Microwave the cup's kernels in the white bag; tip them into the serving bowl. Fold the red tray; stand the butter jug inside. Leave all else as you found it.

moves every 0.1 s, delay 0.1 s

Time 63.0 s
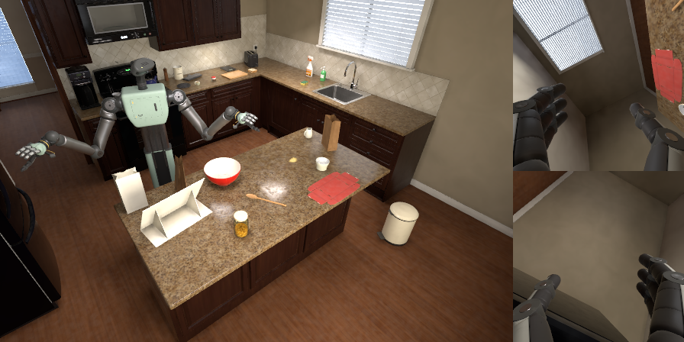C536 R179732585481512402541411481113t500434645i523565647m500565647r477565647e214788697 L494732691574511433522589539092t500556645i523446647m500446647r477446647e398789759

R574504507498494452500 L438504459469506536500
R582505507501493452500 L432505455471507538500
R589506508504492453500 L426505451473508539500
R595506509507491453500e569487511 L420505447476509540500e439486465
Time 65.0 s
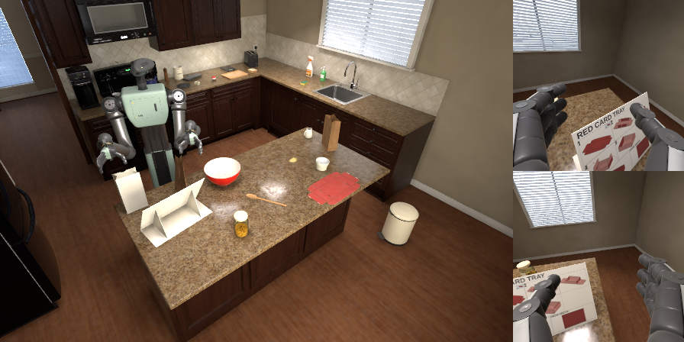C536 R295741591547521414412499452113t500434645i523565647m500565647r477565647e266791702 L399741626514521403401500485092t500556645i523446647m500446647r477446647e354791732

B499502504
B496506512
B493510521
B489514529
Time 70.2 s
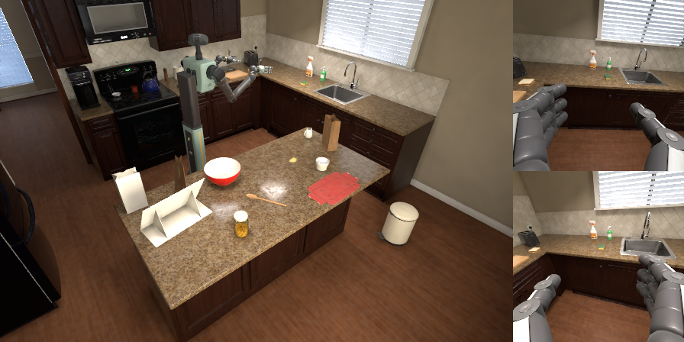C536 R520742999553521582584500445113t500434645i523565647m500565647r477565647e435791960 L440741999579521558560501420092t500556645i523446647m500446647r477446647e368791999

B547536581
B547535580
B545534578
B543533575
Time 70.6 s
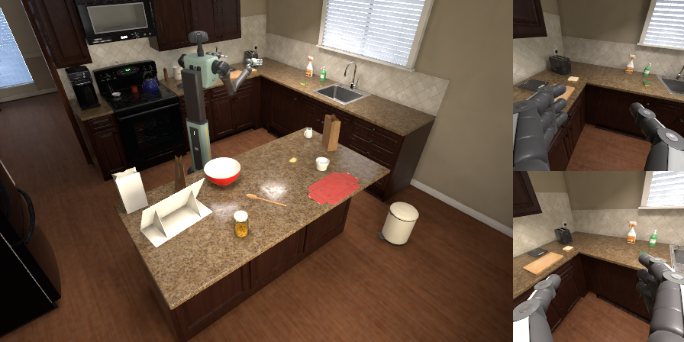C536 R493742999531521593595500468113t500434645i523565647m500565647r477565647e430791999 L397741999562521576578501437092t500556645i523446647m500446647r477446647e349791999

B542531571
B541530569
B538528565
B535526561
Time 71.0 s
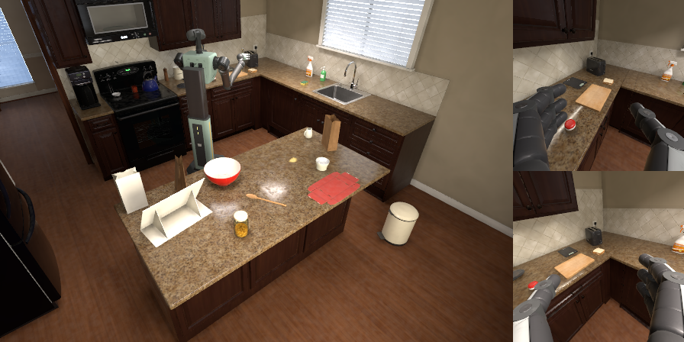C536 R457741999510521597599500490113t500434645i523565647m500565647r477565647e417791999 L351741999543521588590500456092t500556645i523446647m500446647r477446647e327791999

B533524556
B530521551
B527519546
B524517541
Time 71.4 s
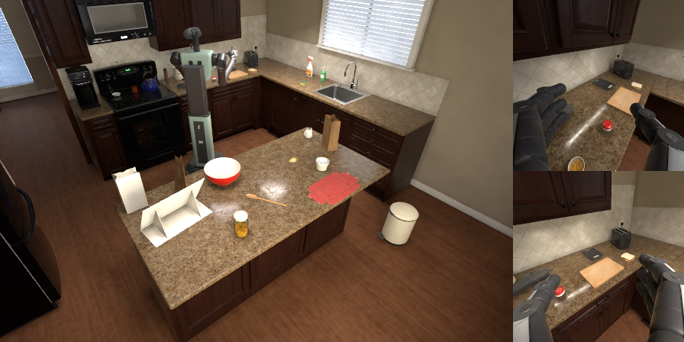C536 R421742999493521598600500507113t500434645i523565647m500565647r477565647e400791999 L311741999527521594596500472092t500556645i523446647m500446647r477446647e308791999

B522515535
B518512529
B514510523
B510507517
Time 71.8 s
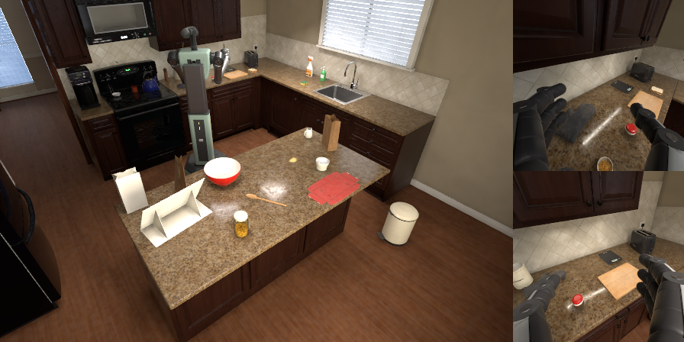C536 R395742999482521596598500518113t500434645i523565647m500565647r477565647e388791999 L285741999517521596599500483092t500556645i523446647m500446647r477446647e295791999

B507504512
B503502506
hold
hold
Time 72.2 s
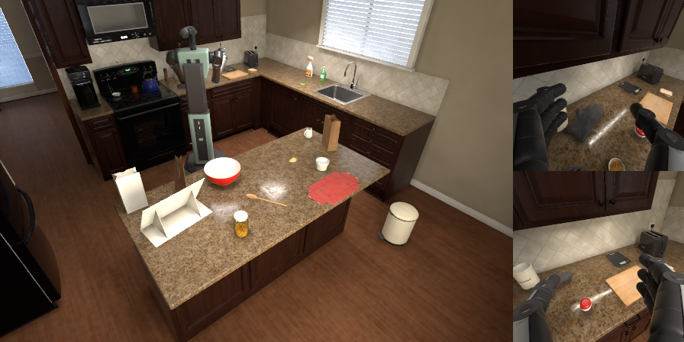C536 R386741999479521595598500522113t500434645i523565647m500565647r477565647e383791999 L276741999513521597599500487092t500556645i523446647m500446647r477446647e290791999

hold
hold
hold
hold
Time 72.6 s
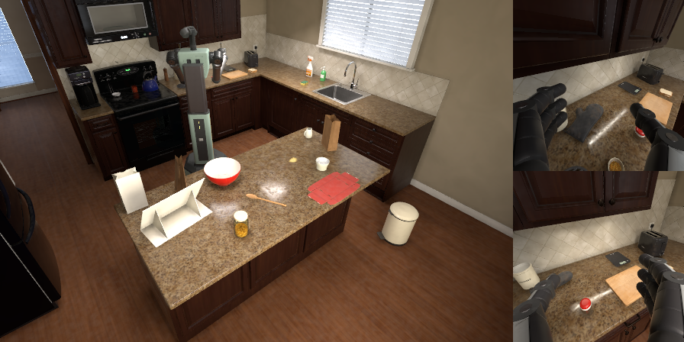C536 R387741999479521595598500522113t500434645i523565647m500565647r477565647e383791999 L276741999513521597599500487092t500556645i523446647m500446647r477446647e290791999

hold
hold
L506522490499501500500
L512546483498502500500
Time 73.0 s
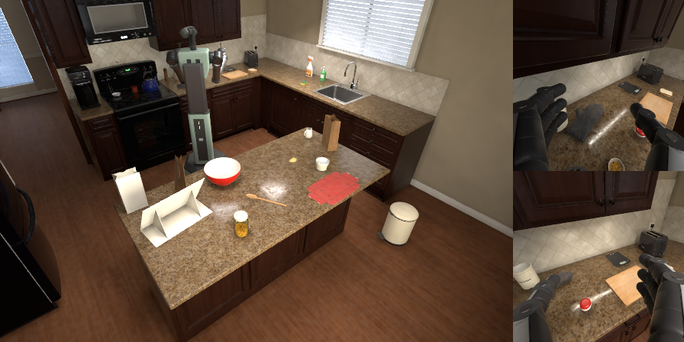C536 R386741999479521595598500522113t500434645i523565647m500565647r477565647e383791999 L276742999513521597599501486092t500556645i523446647m500446647r477446647e290791999

L514555480497502500500e498525453
L514555480497502501500e487522452
L514556480497503501500e491518453
L514556481497503500500
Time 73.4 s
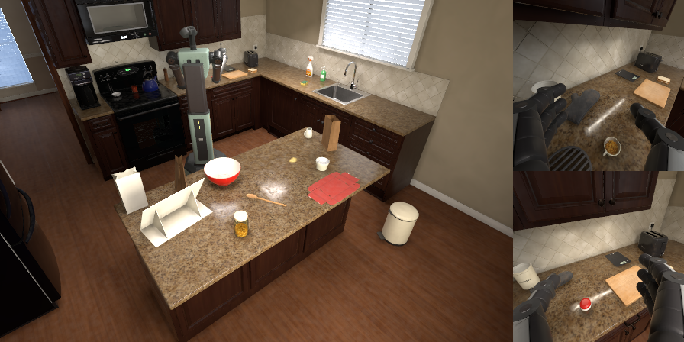C536 R387741999479521595598500522113t500434645i523565647m500565647r477565647e383791999 L282764999516525596599501484092t500556645i523446647m500446647r477446647e288801999

L515555481497503500500
L515556482497503500500
L514556486497504501500
L511557492497505501500
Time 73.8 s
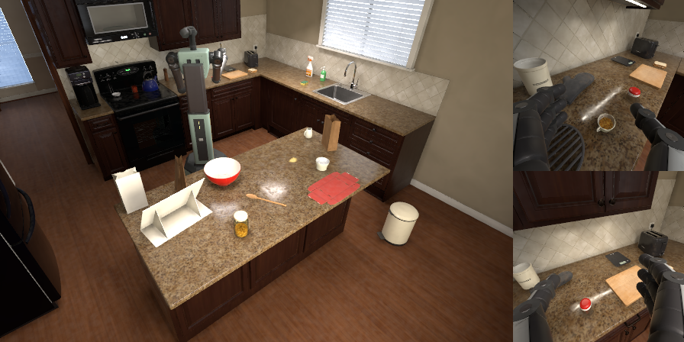C536 R386741999479521595598500522113t500434645i523565647m500565647r477565647e383791999 L289792999521530593598500478092t500556645i523446647m500446647r477446647e290805999

L508558500497507501500
L506558507497508501500
L505558511496509501500
L505553510496509501500
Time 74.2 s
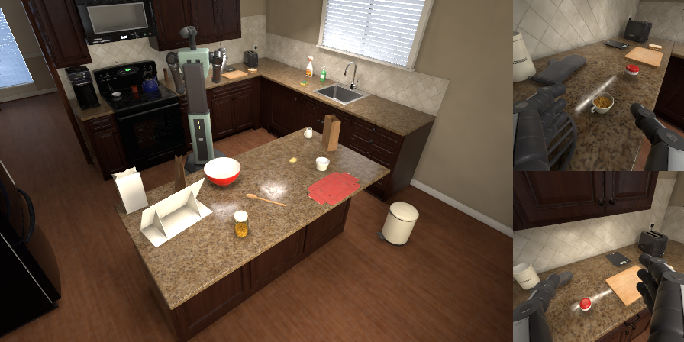C536 R386741999479521595598500522113t500434645i523565647m500565647r477565647e383791999 L293818999530535589595501468092t500556645i523446647m500446647r477446647e287806999

L503532506498506501500
L501510501
hold
hold
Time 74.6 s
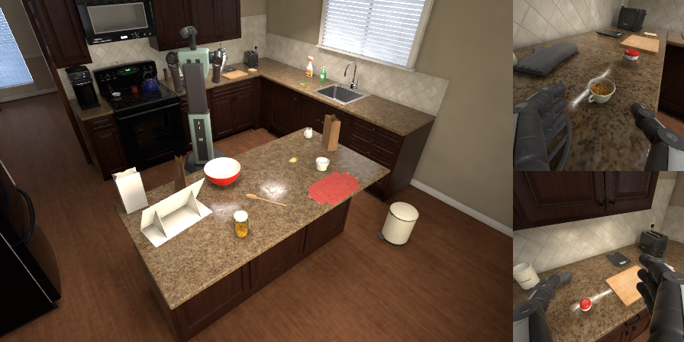C536 R386742999479521595598500522113t500434645i523565647m500565647r477565647e383791999 L293830999536537586592500462092t500556645i523446647m500446647r477446647e282805999

hold
hold
hold
L501499500
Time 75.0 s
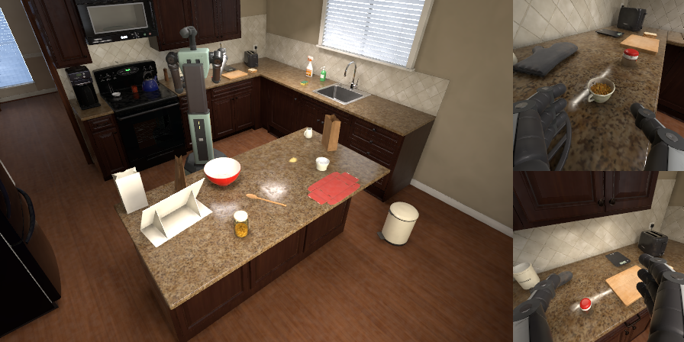C536 R386742999479521595598500522113t500434645i523565647m500565647r477565647e383791999 L294830999535537586592501462092t500556645i523446647m500446647r477446647e282805999

hold
hold
hold
hold
L507507510
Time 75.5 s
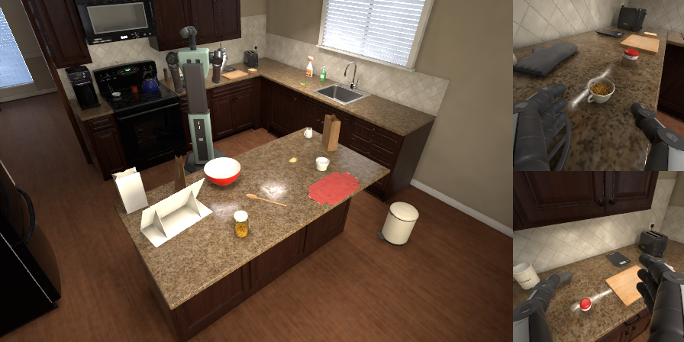C536 R386741999479521595598500522113t500434645i523565647m500565647r477565647e383791999 L294829999535537586592501462092t500556645i523446647m500446647r477446647e282805999

L514516522499501499500
L516519528
L515518528
L515516528
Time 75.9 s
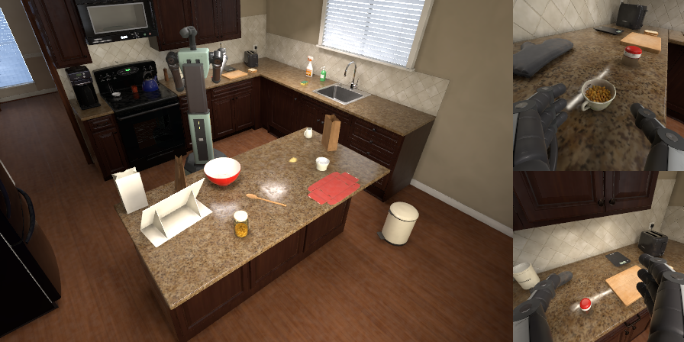C536 R386742999479521595598500522113t500434645i523565647m500565647r477565647e383791999 L299837999537538585592499461092t500556645i523446647m500446647r477446647e283804999

L513513526
L508506515
L503501504
hold
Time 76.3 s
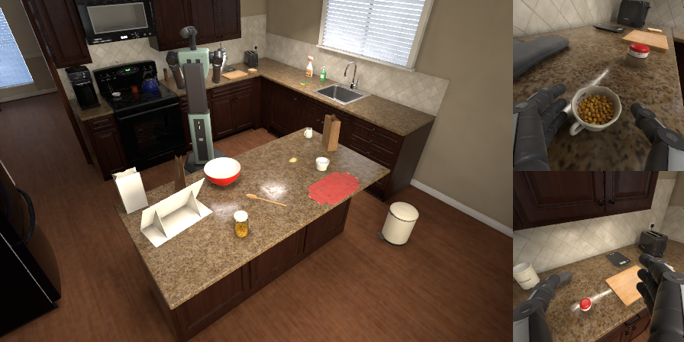C536 R386742999479521595598500522113t500434645i523565647m500565647r477565647e383791999 L304841999537538585592499461092t500556645i523446647m500446647r477446647e284800999

hold
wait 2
Lt500496500i500503500m500503500r500503500
Lt500492500i500507500m500507500r500507500
Lt500489500i500510500m500510500r500510500
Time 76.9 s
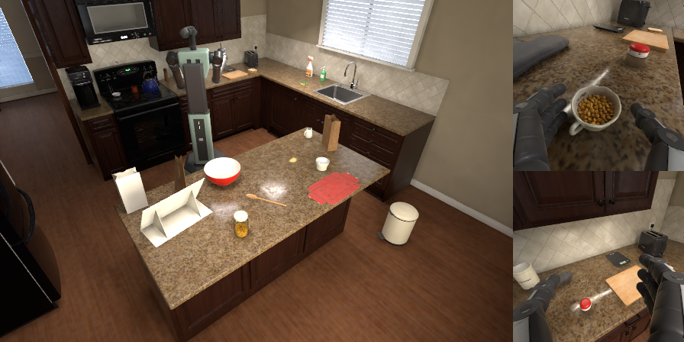C536 R386742999479521595598500522113t500434645i523565647m500565647r477565647e383791999 L304841999536538585592499461092t500556645i523446647m500446647r477446647e284800999

Lt500490500i500511500m500511500r500511500
Li500511500m500511500r500511500
Lt500495500i500511500m500511500r500511500
Lt500495500i500512500m500512500r500512500
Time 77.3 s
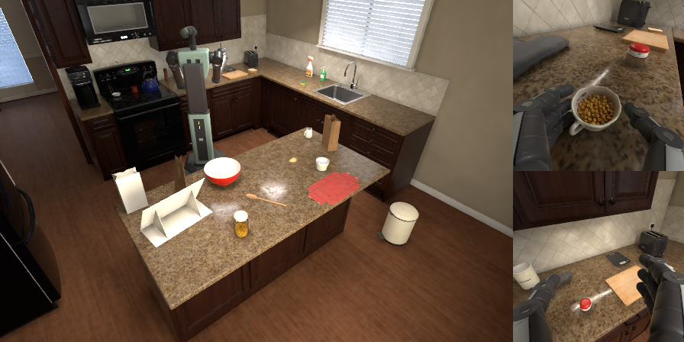C536 R386741999479521595598500522113t500434645i523565647m500565647r477565647e383791999 L304841999536538585592499461069t500545645i523459647m500459647r477459647e284800999

Lt500493500i500505500m500498500r500505500
Lt500491500i500505500r500505500
Lt500498500i500501500m500502500r500501500
Lt500496499i500502499m500508499r500502499
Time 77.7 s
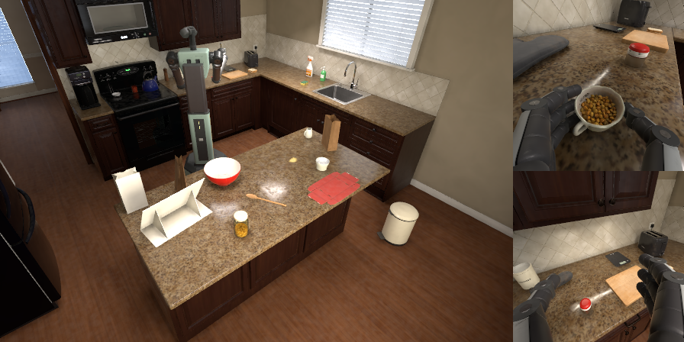C536 R386741999479521595598500522113t500434645i523565647m500565647r477565647e383791999 L304841999536538585592499461060t500539645i523468647m500462647r477468647e284800999

Lt500493499i500504499m500510499r500505499
Lt500491498r500504499
Lt500489498i500505499m500509499r500506499
Lt500489498m500510499
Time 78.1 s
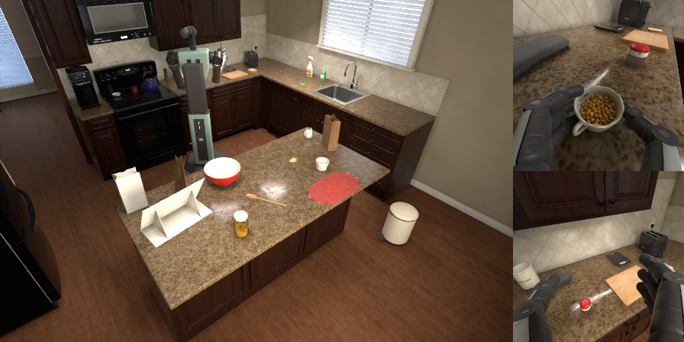C536 R386742999479521595598500522113t500434645i523565647m500565647r477565647e383791999 L304841999536538585592499461056t500538645i523471646m500464647r477470646e284800999

Li500503500m500511499
Li500502500
hold
hold
L499498499
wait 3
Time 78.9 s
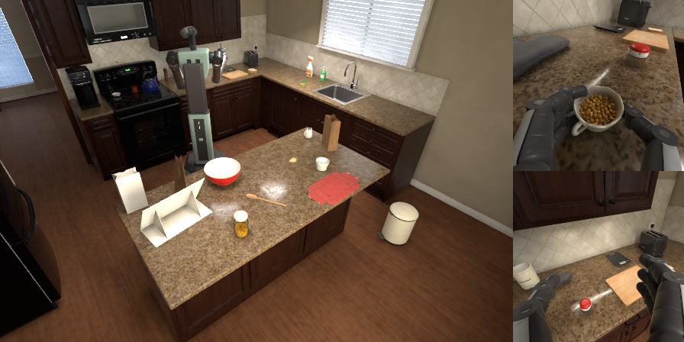C536 R386742999479521595598500522113t500434645i523565647m500565647r477565647e383791999 L304841999536538585592499461055t500537645i523476645m500464647r477470646e284800999

R504499498500498500500e502497505 L500476498
R507500497501496500500e503495508 L500454498
R509500496501496500500e507495509 L501447498
R509501496500496501500e510495510 L501448496500501500500
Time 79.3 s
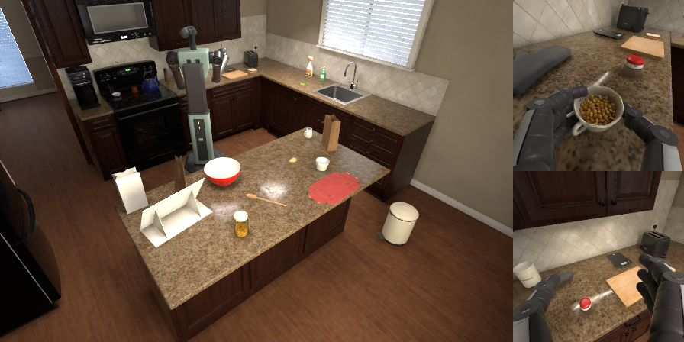C536 R388742999475520595597500525113t500434645i523565647m500565647r477565647e383790999 L303829999536538585592499461055t500537645i523476645m500464647r477470646e285801999

R509501497500496501500 L499447495
R508501497501495500500 L498447494501502500500
R507500496501495500500 L498448492501504500500
R508501496500496500500e519497506 L498448490500504500500
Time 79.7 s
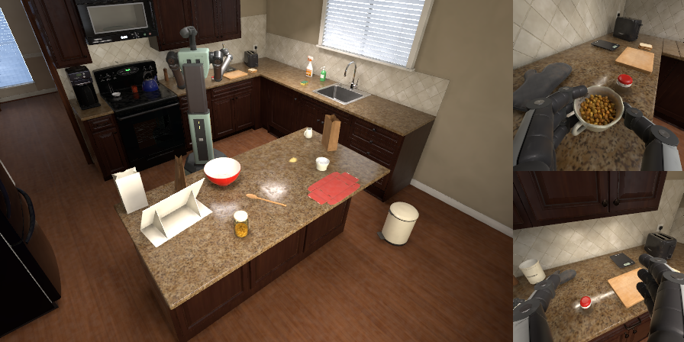C536 R392743999469519593595500531113t500434645i523565647m500565647r477565647e387788999 L304806999538537584591500459055t500537645i523476645m500464647r477470646e287801999

R508500497500496500500e524499504 L498449489500504500500e494494516
R508500496501495500500e524499503 L498448489501504500500e493492521
R508500496501495501500e522499502 L498448490501504500500e494488526
R508500497500496501500e522499501 L498448490500504500500e494484531
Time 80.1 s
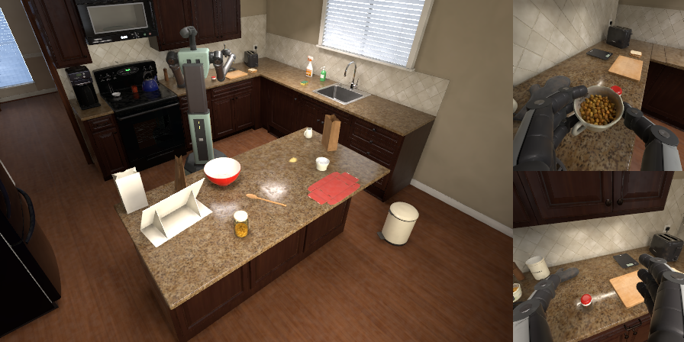C536 R395743999463518591593500538113t500434645i523565647m500565647r477565647e396788999 L303784999543537582589500454055t500537645i523476645m500464647r477470646e285798999

R508501497500496500500e522498501 L498448490500504500500e488481534
R507501496501495500500e521499500 L498448490500504500500e470479534
R507500496501495500500e520498499 L498447490500505500500e452475533
R506500496501496500500e518498499 L498452490500505500500e447472529
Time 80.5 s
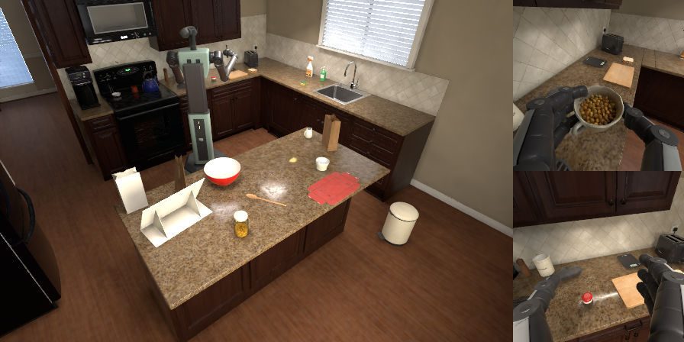C536 R398744999458518589590500543113t500434645i523565647m500565647r477565647e406787999 L302764999546537581587501450055t500537645i523476645m500464647r477470646e279791999

R503500497e511499500 L498470492e466480517
R501499498500499500500 L499489496e487492507
hold
hold
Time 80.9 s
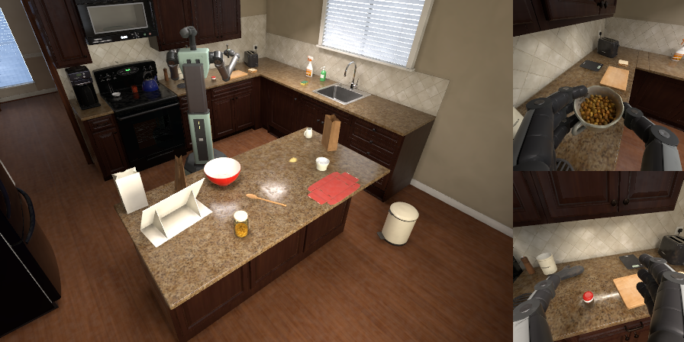C536 R400744999454517587589500546113t500434645i523565647m500565647r477565647e411787999 L302751999549538579585501447055t500537645i523476645m500464647r477470646e264784999

hold
hold
R499498497
R498498497
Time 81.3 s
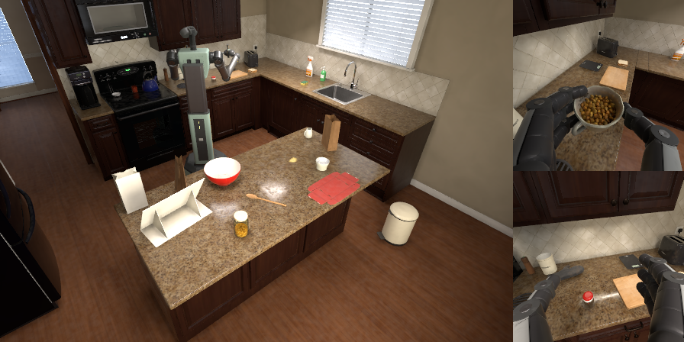C536 R400744999454517587589500546113t500434645i523565647m500565647r477565647e411787999 L302752999549538578585501447055t500537645i523476645m500464647r477470646e264783999

hold
hold
hold
B498500498
B492500491
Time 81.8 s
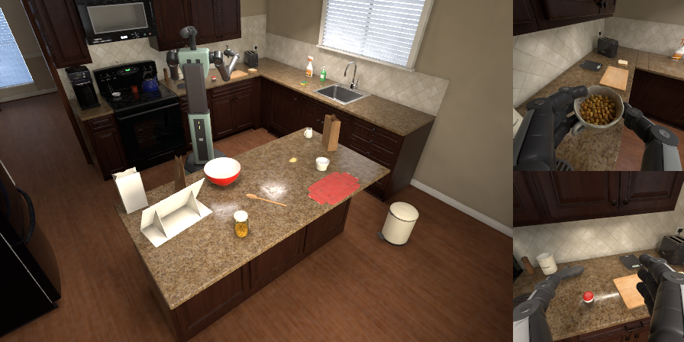C536 R399744999454517587589500546113t500434645i523565647m500565647r477565647e411787999 L302752999549538578585500447055t500537645i523476645m500464647r477470646e264783999

B482500480
B472501469
B463502458
B454502448
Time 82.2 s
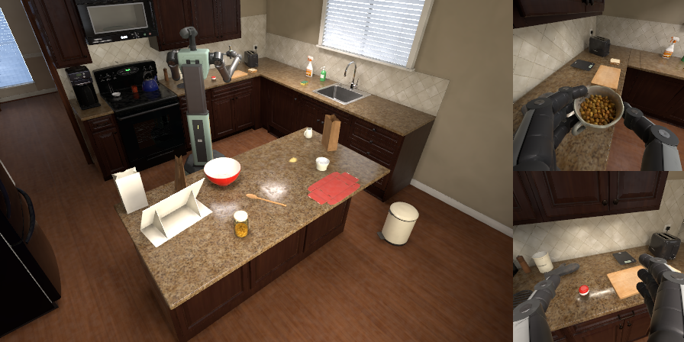C536 R409745999459518590591500541112t500434645i523565647m500565647r477565647e415787999 L311752999554538575581500442055t500537645i523476645m500464647r477470646e268784999

B447503441
B442504434
B438504429
B435504426
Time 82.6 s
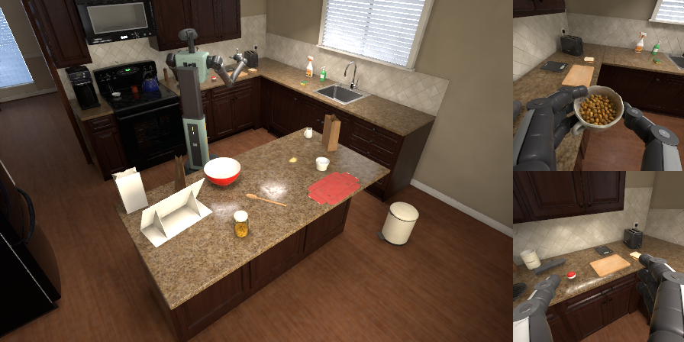C536 R441744999478517596598500522113t500434645i523565647m500565647r477565647e423787999 L345751999568538563568501426055t500537645i523476645m500464647r477470646e280784999

B432505423
B433506424
B434505425
B438504429
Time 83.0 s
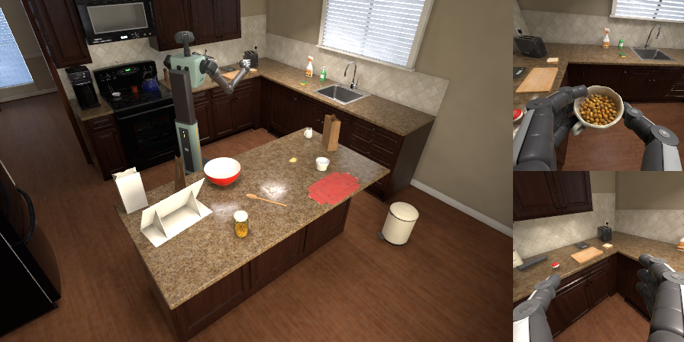C536 R464744999501517599600500499113t500434645i523565647m500565647r477565647e425787999 L375751999581538546549501413055t500537645i523476645m500464647r477470646e293783999

B442504433
B448504441
B454503448
B463501457
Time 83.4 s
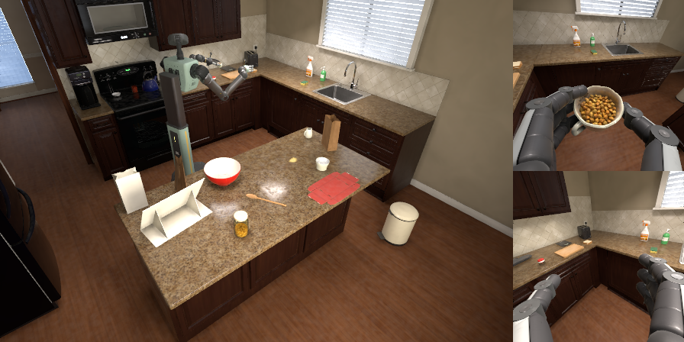C536 R473744999520517596598500479113t500434645i523565647m500565647r477565647e416787957 L393751999588538529531501405055t500537645i523476645m500464647r477470646e301783999

B472501467
B481500478
B491500490
B496498495
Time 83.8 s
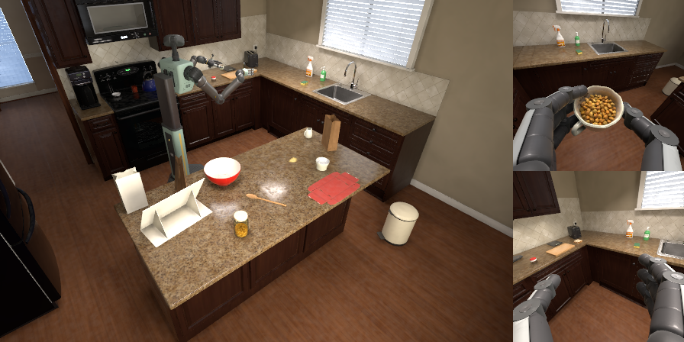C536 R474744999528517594596500471113t500434645i523565647m500565647r477565647e409787936 L399751999590538522523501403055t500537645i523476645m500464647r477470646e303783999

B493495492
Li500501500m500512498r500507499 B487491484
B480486475
B473481468
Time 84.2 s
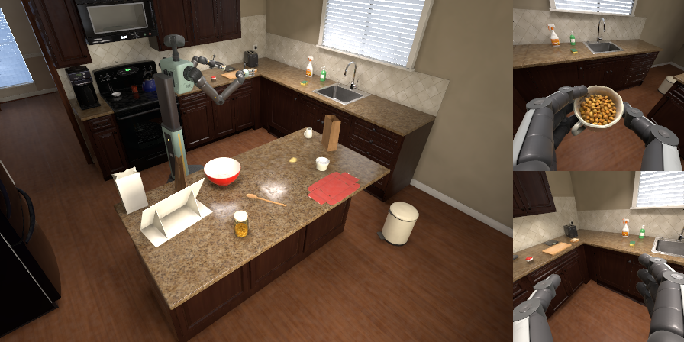C536 R476745999532518593594500467112t500434645i523565647m500565647r477565647e408787929 L405753999591538517519500402055t500537645i523476645m500464647r477470646e306783999

B467477461
B462474454
B457471447
B453469443
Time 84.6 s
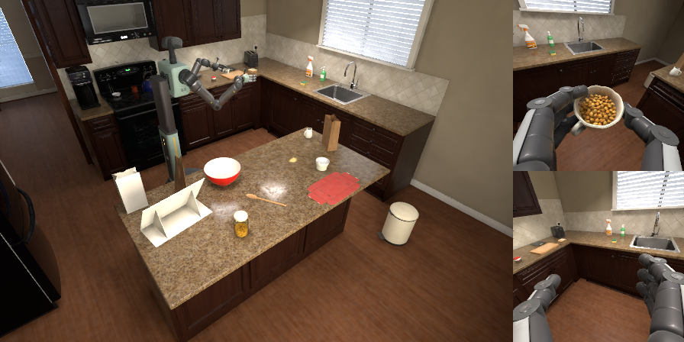C536 R481744966544517588589500455112t500434645i523565647m500565647r477565647e404787900 L418752999592538506506500400055t500537645i523476645m500464647r477470646e315784999

B449467438
B446465434
B443463431
B442463430
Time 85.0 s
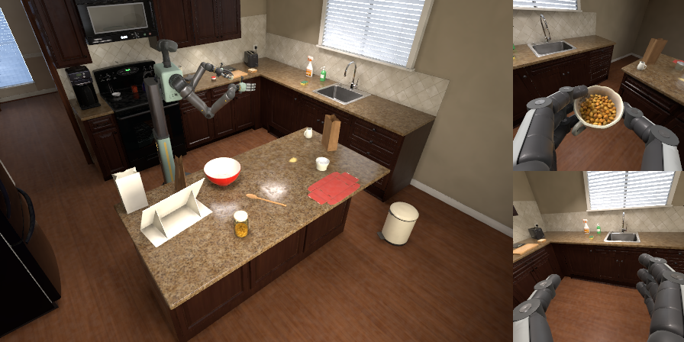C536 R479744906560517578579500439113t500434645i523565647m500565647r477565647e391787857 L432752991592538488487500401055t500537645i523477645m500464647r477470646e325784988

B440462428
B441462429
B442462430
B443464431
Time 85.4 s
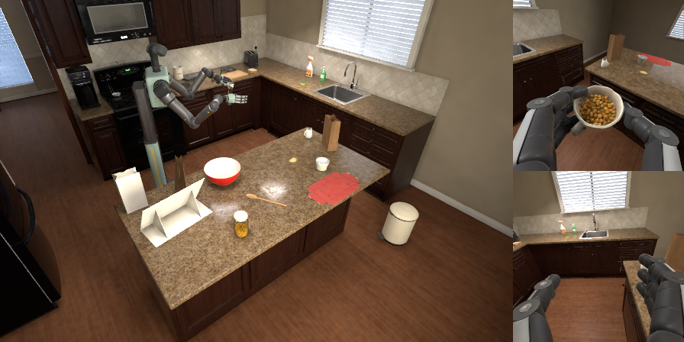C536 R462744838575517563564500423113t500434645i523565647m500565647r477565647e366787810 L435752932587538469466501406055t500537645i523477645m500464647r477470646e330783953

B444465433
B449467438
B453468442
B457471447
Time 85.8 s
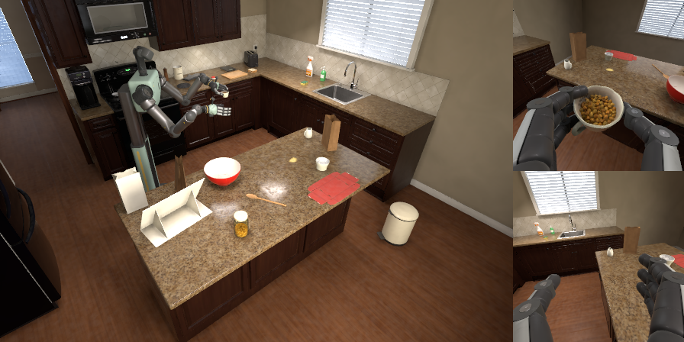C536 R434744781587517547548500412113t500434645i523565647m500565647r477565647e334787773 L425751879579538452448501415055t500537645i523477645m500464647r477470646e327783919

B461474452
B467478459
B472481466
B478485473
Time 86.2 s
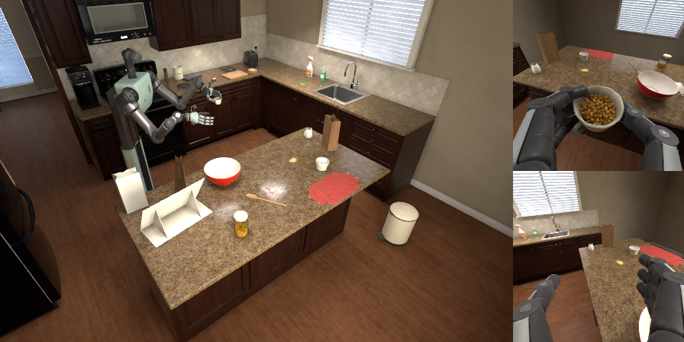C536 R408744746592517535535500406113t500434645i523565647m500565647r477565647e306787750 L414751843572538441437501423055t500537645i523477645m500464647r477470646e321783896

B485489482
B492494490
B497496495
B498492492
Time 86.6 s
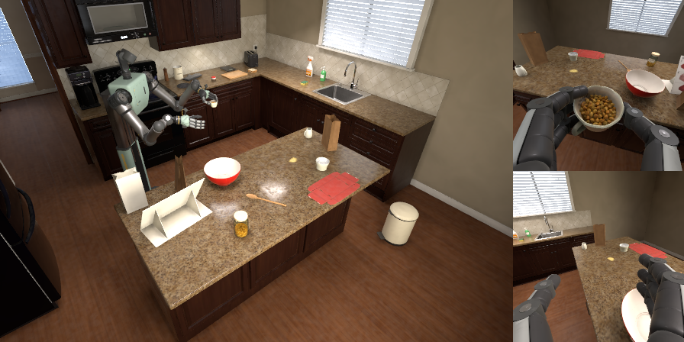C536 R398744734594517530531500405113t500434645i523565647m500565647r477565647e294787742 L408751831569538438433501426055t500537645i523477645m500464647r477470646e317783886

B495483483
B490472473
B486462464
B483453456
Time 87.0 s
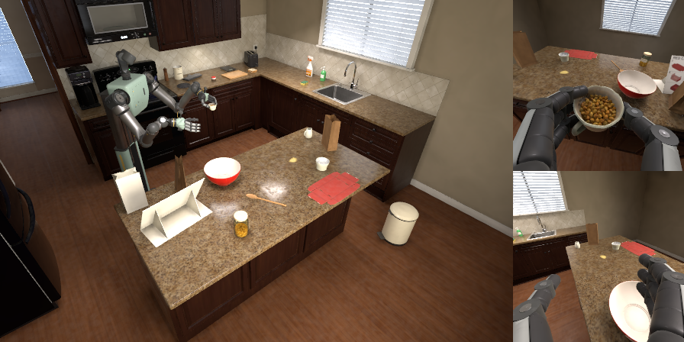C536 R390744718595518524524499403112t500434645i523565647m500565647r477565647e286787732 L406752815565537433428500430055t500537645i523477645m500464647r477470646e317783876

B481447449
B478442444
B477440441
B477440440
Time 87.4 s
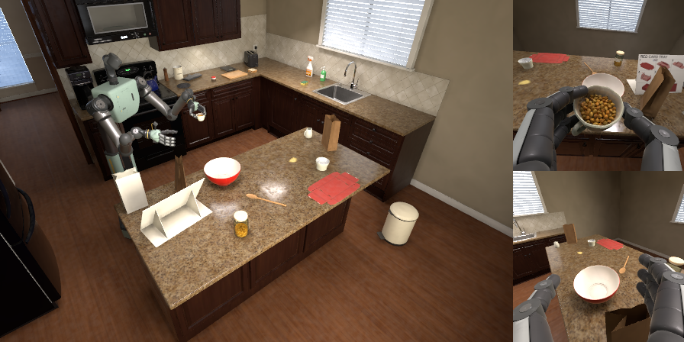C536 R357744671598517509509500400112t500434645i523565647m500565647r477565647e259787704 L388752763553538424418500443055t500537645i523477645m500464647r477470646e312783841

B477440441
B478442443
B479445446
B482451452
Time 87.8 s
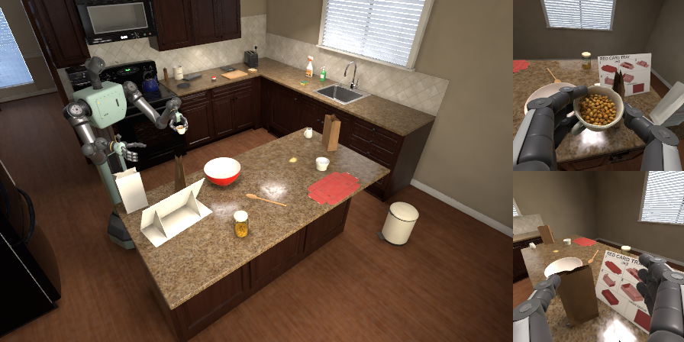C536 R313744627598517491491500400113t500434645i523565647m500565647r477565647e224787678 L360751713539538416409501458055t500537645i523477645m500464647r477470646e300783803

B485458459
B488468468
B492477477
B496487487
